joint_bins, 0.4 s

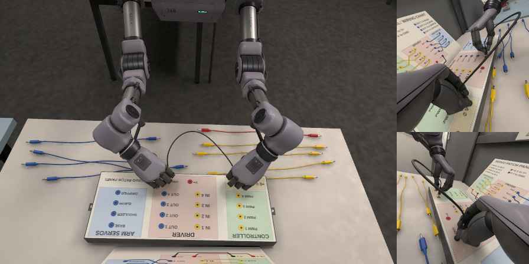R joints 55 -7 55 39 -81 -31, 695 -44 82, -11 36 -93, 69 69 19, 4, tips 15 37 123, 21 58 125, 5 54 125, -11 51 121, -29 52 110. L joints 59 0 51 34 -89 -35, 697 164 84, -16 -16 -97, -71 70 0, 5, tips 16 -35 124, 21 -56 126, 5 -55 125, -11 -49 122, -29 -51 110. Torso joints 354. Base. Camera 1104 24 839, -61 3 -79, -1 100 4

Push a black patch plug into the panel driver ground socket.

126 128 128 128 129 127 0 128 128 128 128 128 128 128 128 128 128 128 128 128 128 128 126 128 129 128 129 127 0 128 128 128 128 128 128 128 128 128 128 128 128 128 128 128 128 128 128 128
